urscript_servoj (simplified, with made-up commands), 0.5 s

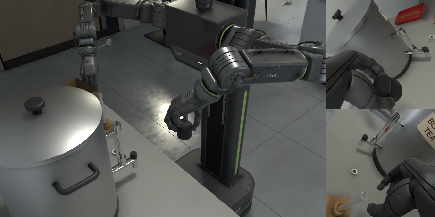R joints 101 65 -99 122 94 -52 0, 456 -162 211, 1 -1 -100, 56 83 0, 16, tips 13 19 104, 12 59 105, 5 36 62, -9 34 55, -18 33 50. L joints 135 71 -119 91 123 -71 -31, 502 352 343, 0 0 -100, -66 75 0, 31, tips 13 -16 104, 20 -60 105, 5 -60 105, -9 -36 47, -18 -35 43. Torso joints 687. Base. Camera 957 815 875, -52 -62 -59, -74 67 -4
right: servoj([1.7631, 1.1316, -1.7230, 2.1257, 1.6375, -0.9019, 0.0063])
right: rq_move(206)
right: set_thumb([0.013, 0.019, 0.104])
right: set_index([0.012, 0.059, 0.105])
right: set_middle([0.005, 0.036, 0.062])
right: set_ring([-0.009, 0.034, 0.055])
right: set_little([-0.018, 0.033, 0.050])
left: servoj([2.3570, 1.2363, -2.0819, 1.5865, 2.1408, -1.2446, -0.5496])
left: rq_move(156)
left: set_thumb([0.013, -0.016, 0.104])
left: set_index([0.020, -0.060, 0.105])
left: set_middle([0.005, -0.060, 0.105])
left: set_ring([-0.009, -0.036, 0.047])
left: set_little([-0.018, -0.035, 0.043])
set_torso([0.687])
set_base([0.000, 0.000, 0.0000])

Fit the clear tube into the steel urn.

right: servoj([1.7637, 1.1264, -1.7256, 2.1508, 1.6227, -0.8981, 0.0419])
right: set_little([-0.018, 0.033, 0.049])
left: rq_move(204)
left: set_thumb([0.014, -0.031, 0.101])
left: set_index([0.019, -0.051, 0.103])
left: set_middle([0.005, -0.053, 0.103])
